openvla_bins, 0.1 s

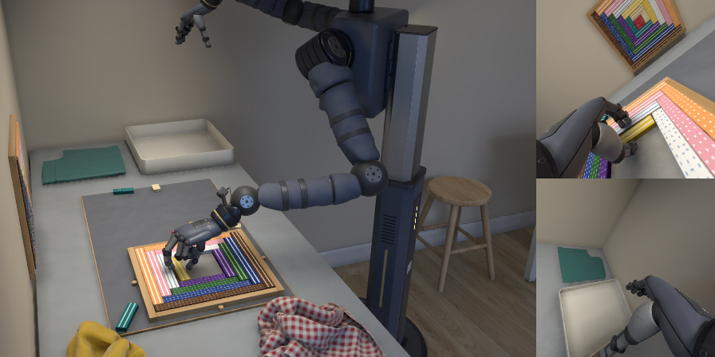R -248 -449 1936, -1 91 40, -88 -20 43, 96, tips 15 -12 123, 21 106 124, 4 106 125, -13 107 122, -28 104 102. L -213 207 1425, -32 91 26, 87 17 46, 31, tips 15 -24 125, 24 -70 126, 6 -70 126, -10 -40 65, -21 -39 58. Base. Camera 804, 1 -91 -40

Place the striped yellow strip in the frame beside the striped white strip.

128 128 128 128 128 128 255 128 128 128 128 128 128 128 128 128 128 128 128 128 128 128 125 129 127 128 128 128 84 128 128 128 128 128 128 128 128 128 128 128 128 128 128 128 128 128 128
